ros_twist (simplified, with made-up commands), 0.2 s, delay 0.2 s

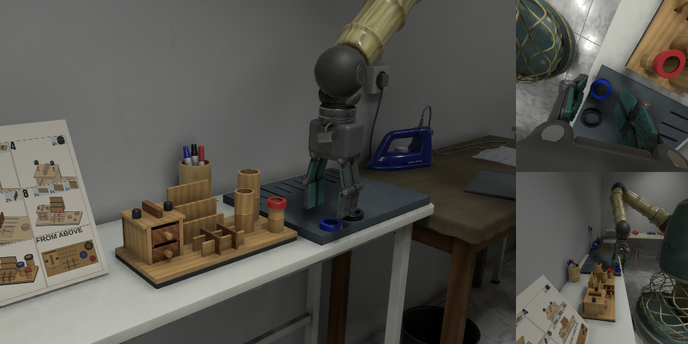R 515 35 71, 1 0 -100, 100 6 1, 57. Camera 21 766 377, 65 -71 -28, -73 -68 2

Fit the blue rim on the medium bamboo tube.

twist: {linear: {x: 0.000, y: 0.000, z: 0.000}, angular: {x: 0.00, y: 0.00, z: 0.00}}
gripper: {position: 0.057}
